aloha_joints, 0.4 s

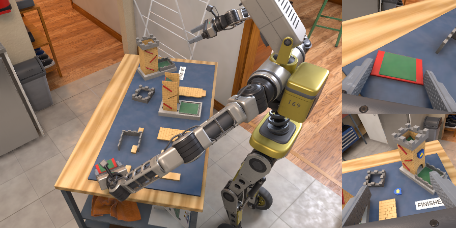R joints 106 49 -93 122 -124 54 60, 514 -81 299, 76 41 -51, 47 -88 0, 95. L joints 65 76 -119 42 27 59 -119, 446 613 24, 80 -37 -47, -42 -91 -1, 81. Torso joints 480. Base. Camera -192 1007 1001, 44 -57 -69, -79 -61 0
[1.135, 1.324, -2.068, 0.728, 0.474, 1.036, -2.081, 0.74, 1.847, 0.857, -1.620, 2.124, -2.172, 0.937, 1.050, 0.86, 0.480, 0.000, 0.000, 0.000]

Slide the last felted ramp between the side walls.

[1.154, 1.335, -2.070, 0.743, 0.452, 1.031, -2.067, 0.68, 1.849, 0.860, -1.619, 2.127, -2.166, 0.942, 1.051, 0.86, 0.480, 0.000, 0.000, 0.000]
